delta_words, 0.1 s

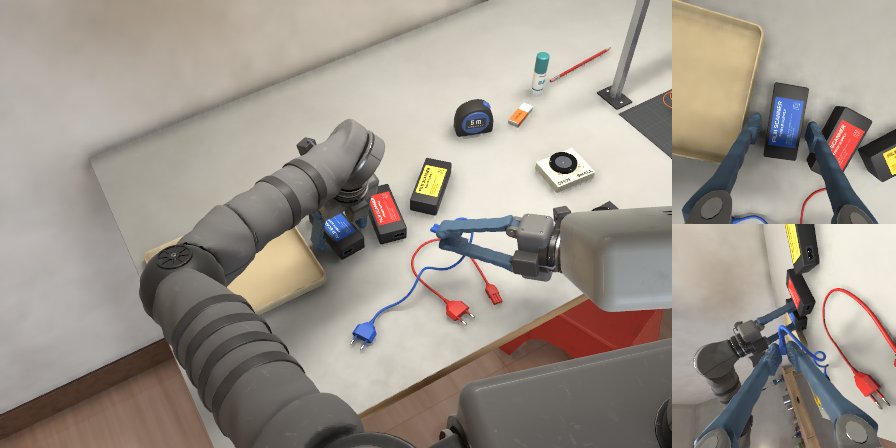R 111 904 699, -89 23 39, 18 97 -16, 8. L -65 982 784, -14 97 22, 84 0 54, 70. Camera 1010, -6 78 63, 100 7 0

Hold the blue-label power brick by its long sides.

R right 0 close 8 L down 4 tipaway 0
